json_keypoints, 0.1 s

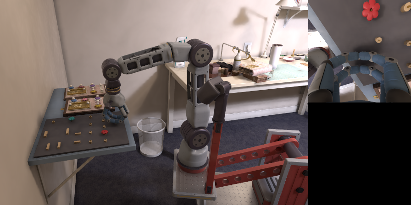R 655 131 837, 0 -4 -100, 100 -5 0, 0, tips 19 -7 130, 18 6 130, -18 6 130, -18 -7 130. Base. Camera 387 1019 1382, 9 -89 -44, -99 -11 0
{"arm": {"points": [655.3, 136.4, 957.0, 645.1, 131.6, 837.1, 665.0, 130.6, 837.1], "thumb": [18.5, -7.1, 129.8], "index": [18.4, 5.7, 129.8], "middle": [-18.4, 6.4, 130.1], "ring": [-18.4, -6.5, 130.0]}, "base": [0.0, 0.0, 0.000]}

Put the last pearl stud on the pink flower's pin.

{"arm": {"points": [654.8, 131.5, 957.0, 644.6, 126.5, 837.1, 664.6, 125.5, 837.1], "thumb": [18.5, -4.1, 128.8], "index": [18.4, 0.7, 127.8], "middle": [-18.4, 1.4, 128.1], "ring": [-18.4, -1.5, 128.0]}, "base": [-0.1, 0.0, 0.000]}
